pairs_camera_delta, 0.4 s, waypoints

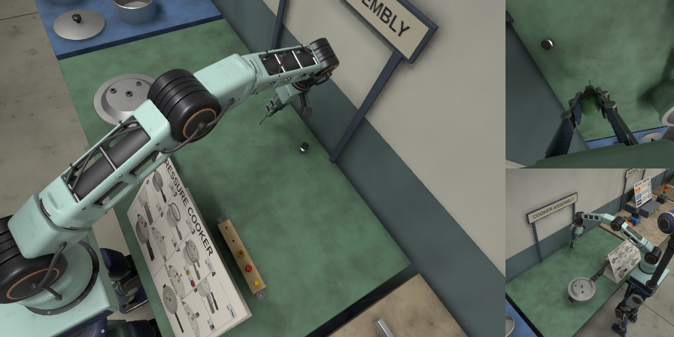R 71 -189 958, -28 19 94, -85 41 -34, 30. Base. Camera 1767, 10 -49 -86

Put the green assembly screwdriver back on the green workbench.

position x=+13 y=+5 z=+17 rotation rx=+0.7 ry=+0.6 rz=+2.9 grip=-9 | base forward=+0 left=+0 turn_left=+0.0
